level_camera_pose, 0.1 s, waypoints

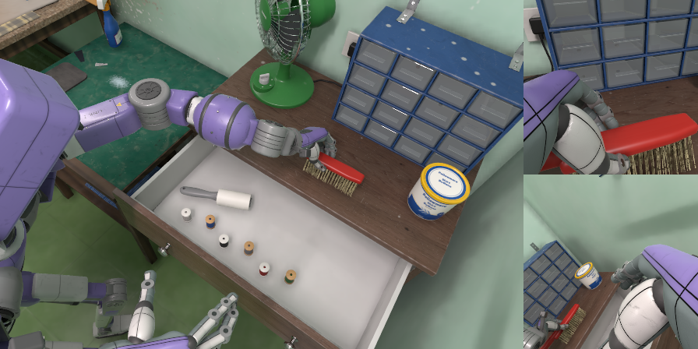R -64 498 139, 23 40 89, 96 3 -26, 96, tips 15 -12 123, 21 106 124, 4 106 125, -13 107 122. L 223 744 555, 52 84 -15, -51 16 -84, 31, tips 16 -23 125, 21 -69 125, 4 -68 125, -13 -68 121. Camera 982, 6 83 56, 100 -7 0
R484624285523540589596503474096t500500500i500500500m500500500r500500500 L556686389552584485449516416031t500500500i500500500m500500500r500500500

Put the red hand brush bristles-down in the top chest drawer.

L556686389552584486449517415016t502471491i500516496m500509497r500504499
